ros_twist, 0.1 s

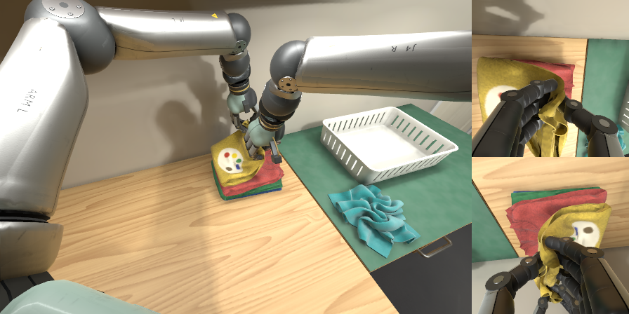R 581 79 193, 30 17 -94, -53 85 -1, 4, tips 0 -14 144, 23 2 145, 0 8 148, -23 3 145. L 690 145 192, 19 -12 -97, 52 -83 20, 4, tips 0 16 144, 23 0 146, 0 -5 147, -23 1 145. Base. Head 16 45. Camera 134 23 609, 68 19 -71, 27 -96 0

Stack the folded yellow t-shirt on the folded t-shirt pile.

right_twist: {linear: {x: 0.026, y: -0.034, z: -0.033}, angular: {x: -0.03, y: 0.05, z: 0.01}}
right_gripper: {position: 0.000}
right_thumb: {thumb_x: 0.000, thumb_y: 0.000, thumb_z: 0.000}
right_index: {index_x: 0.000, index_y: 0.000, index_z: 0.000}
right_middle: {middle_x: 0.000, middle_y: 0.000, middle_z: 0.000}
right_ring: {ring_x: 0.000, ring_y: 0.000, ring_z: 0.000}
left_twist: {linear: {x: 0.019, y: -0.032, z: -0.031}, angular: {x: -0.01, y: 0.07, z: 0.00}}
left_gripper: {position: 0.000}
left_thumb: {thumb_x: 0.000, thumb_y: 0.000, thumb_z: 0.000}
left_index: {index_x: 0.000, index_y: 0.000, index_z: 0.000}
left_middle: {middle_x: 0.000, middle_y: 0.000, middle_z: 0.000}
left_ring: {ring_x: 0.000, ring_y: 0.000, ring_z: 0.000}
cmd_vel: {linear: {x: 0.000, y: 0.000}, angular: {z: 0.00}}
head: {pan: 0.00, tilt: 0.00}
